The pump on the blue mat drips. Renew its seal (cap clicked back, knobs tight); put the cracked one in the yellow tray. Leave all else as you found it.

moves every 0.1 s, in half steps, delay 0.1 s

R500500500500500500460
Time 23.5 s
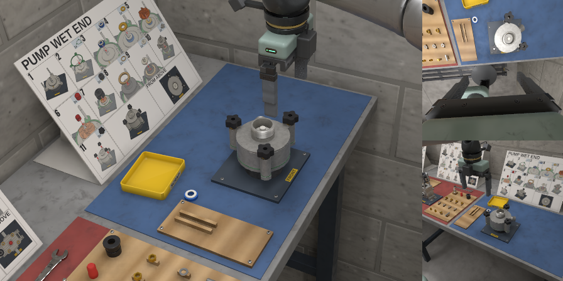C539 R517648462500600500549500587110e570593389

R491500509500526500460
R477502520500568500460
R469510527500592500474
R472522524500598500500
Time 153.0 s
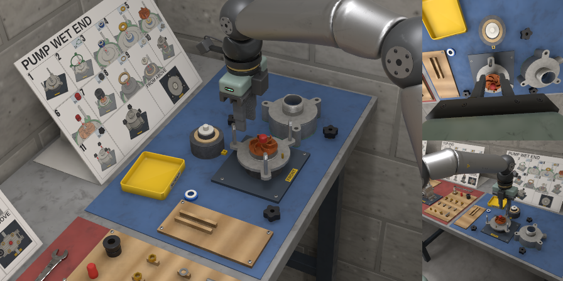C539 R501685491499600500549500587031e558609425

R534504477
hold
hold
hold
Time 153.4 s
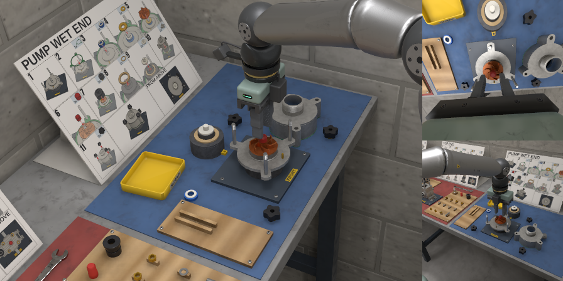C539 R507686487499600500549501587031e562604418

R499518502
R499536502
R500530500
R501512498
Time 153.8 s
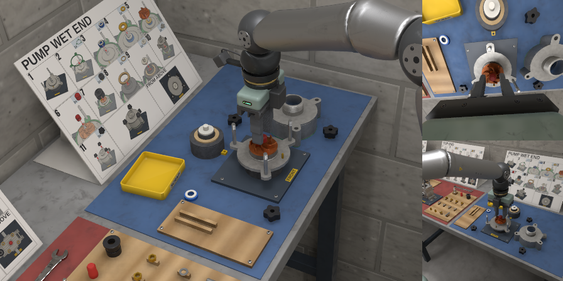C539 R507690487500600499549501587031e562605420

R500502500
hold
R500500500501500498469
hold
hold
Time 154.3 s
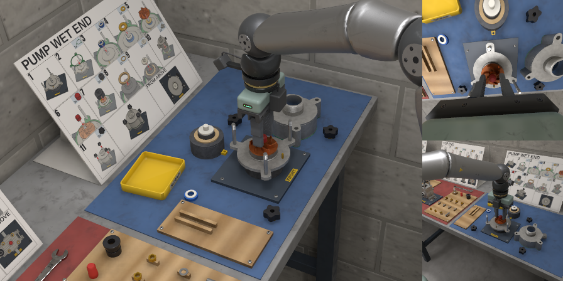C539 R507691487500600500549500587026e562605420

hold
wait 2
R500492500
R500484500
R500476500
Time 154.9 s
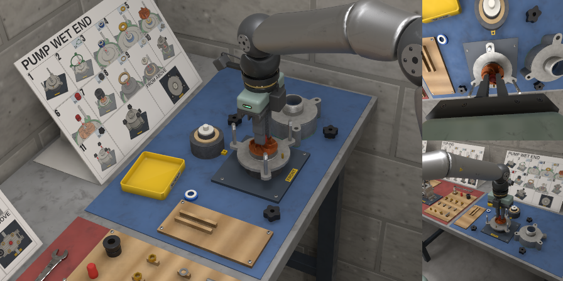C539 R507691487500600500549500587015e562605420

R497478496
R494476481
R489474459
R482484433
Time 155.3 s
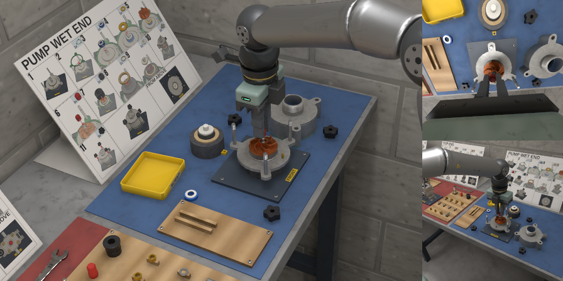C539 R506685485500600500549500587015e562604417

R475496411
R473504403
R474508402
R473514403497500501500
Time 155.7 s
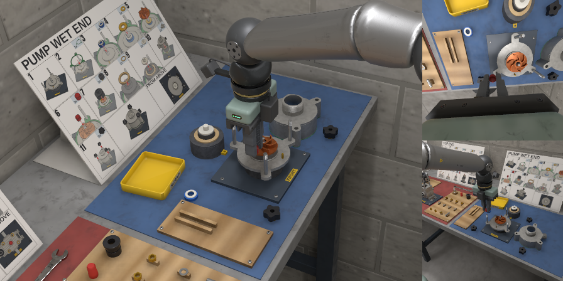C539 R502684467500600500549499587015e563599406

R474524406
R475538411
R478550419
R484566443
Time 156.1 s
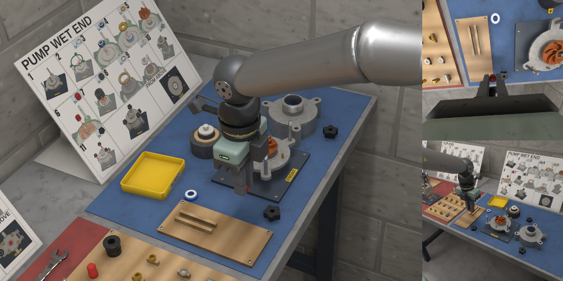C539 R496690446500600500549500587015e563596397

R489576465500500500500e486508524
R495566484
R500546496
R500526500
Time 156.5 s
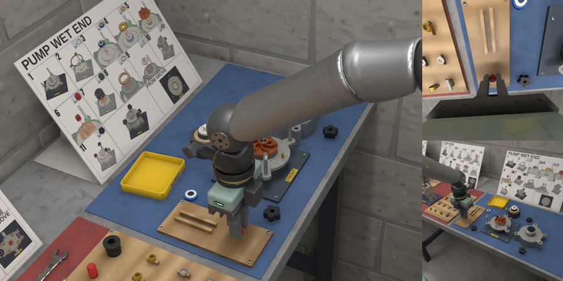C539 R493705437500600500549500587015e560598401

R500512500
hold
R500500500
hold
